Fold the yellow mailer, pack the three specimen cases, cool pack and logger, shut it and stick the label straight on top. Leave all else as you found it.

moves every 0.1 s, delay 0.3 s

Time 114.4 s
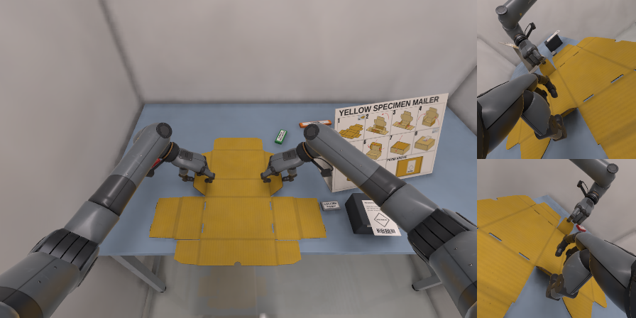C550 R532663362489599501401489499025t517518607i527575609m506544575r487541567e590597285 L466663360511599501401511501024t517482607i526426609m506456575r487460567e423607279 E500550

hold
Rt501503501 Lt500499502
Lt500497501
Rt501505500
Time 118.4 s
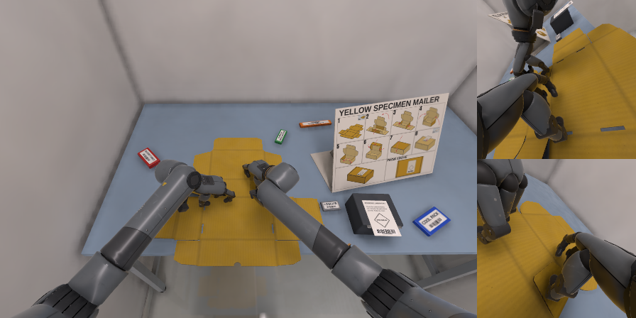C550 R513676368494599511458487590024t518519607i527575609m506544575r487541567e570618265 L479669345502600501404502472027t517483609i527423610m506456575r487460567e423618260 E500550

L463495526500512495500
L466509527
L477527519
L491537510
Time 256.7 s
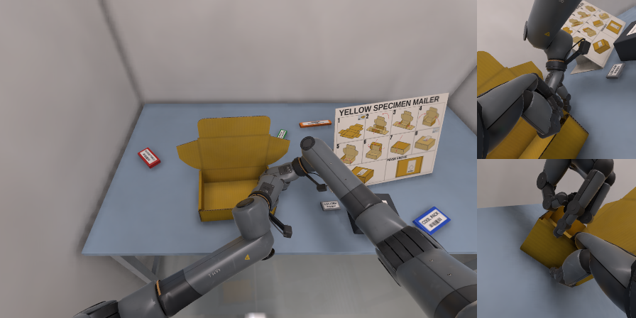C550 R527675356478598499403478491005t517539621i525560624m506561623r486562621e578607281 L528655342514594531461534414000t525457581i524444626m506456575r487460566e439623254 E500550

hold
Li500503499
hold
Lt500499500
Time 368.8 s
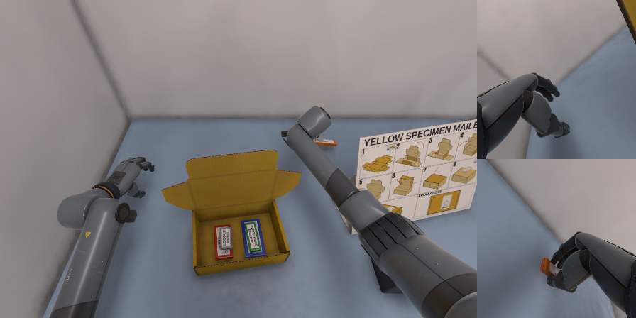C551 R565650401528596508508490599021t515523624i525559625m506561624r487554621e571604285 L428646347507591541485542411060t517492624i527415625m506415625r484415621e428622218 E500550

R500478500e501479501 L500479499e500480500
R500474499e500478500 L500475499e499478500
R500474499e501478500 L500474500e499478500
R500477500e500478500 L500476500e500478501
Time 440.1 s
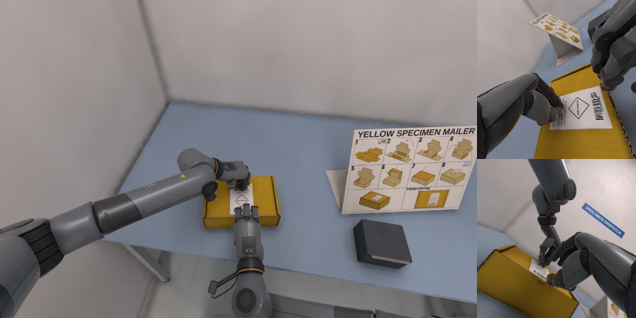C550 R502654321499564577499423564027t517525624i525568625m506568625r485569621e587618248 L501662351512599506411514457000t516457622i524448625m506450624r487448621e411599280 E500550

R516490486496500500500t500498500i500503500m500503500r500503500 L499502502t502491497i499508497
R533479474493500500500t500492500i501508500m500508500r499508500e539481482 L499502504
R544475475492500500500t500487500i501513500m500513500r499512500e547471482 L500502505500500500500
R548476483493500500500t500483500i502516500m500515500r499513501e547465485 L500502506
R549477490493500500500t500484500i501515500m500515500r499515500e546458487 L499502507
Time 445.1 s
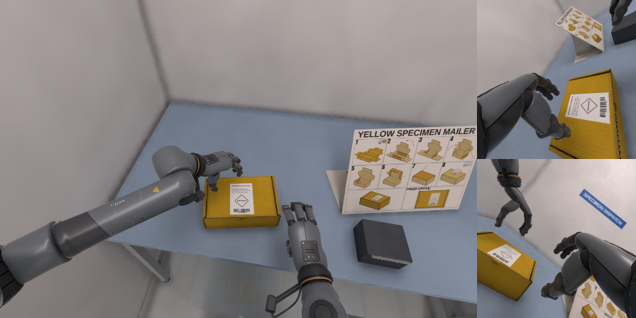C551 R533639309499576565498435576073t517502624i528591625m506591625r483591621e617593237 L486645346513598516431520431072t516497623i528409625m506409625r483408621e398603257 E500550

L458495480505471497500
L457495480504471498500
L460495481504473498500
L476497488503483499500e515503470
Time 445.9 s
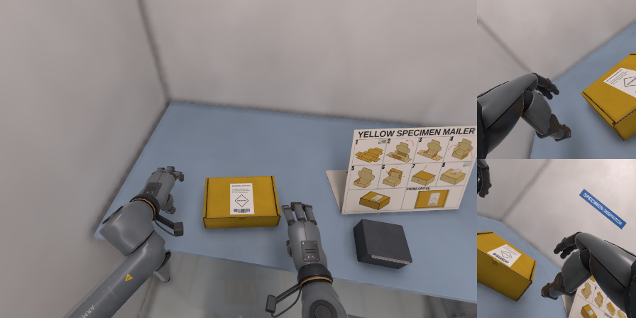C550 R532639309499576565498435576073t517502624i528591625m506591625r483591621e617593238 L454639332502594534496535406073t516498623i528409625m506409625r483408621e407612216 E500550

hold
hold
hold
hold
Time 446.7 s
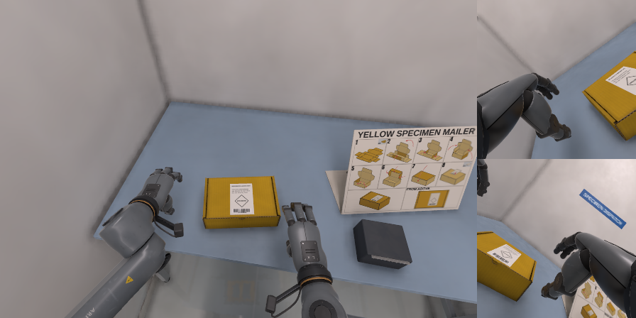C551 R532639309499576565498435576073t517502624i528591625m506591625r483591621e617593237 L454640331501594534496534406073t516498623i528409625m506409625r483408621e407612215 E500550

hold
hold
hold
hold
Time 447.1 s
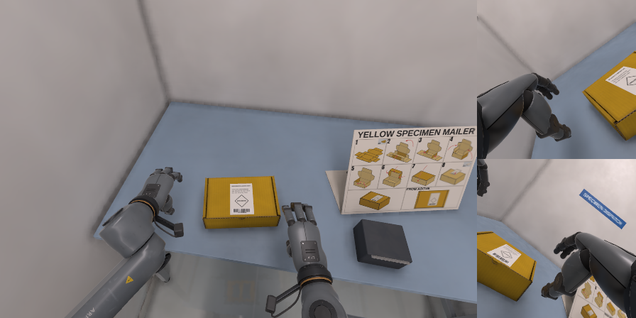C551 R532639309499576565498435576073t517502624i528591625m506591625r483591621e617593237 L454640331501594534496534406073t516498623i528409625m506409625r483408621e407612215 E500550

hold
hold
hold
hold
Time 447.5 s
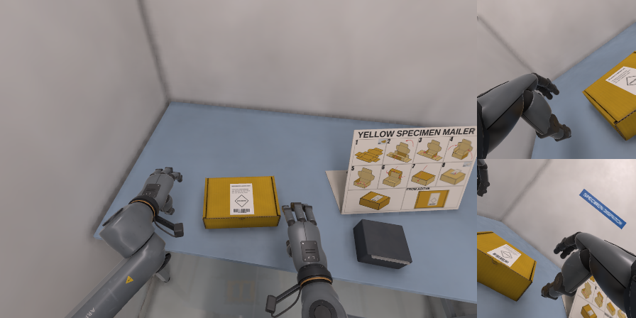C551 R532639309499576565498435576073t517502624i528591625m506591625r483591621e617593237 L454640331501594534496534406073t516498623i528409625m506409625r483408621e407612215 E500550

done
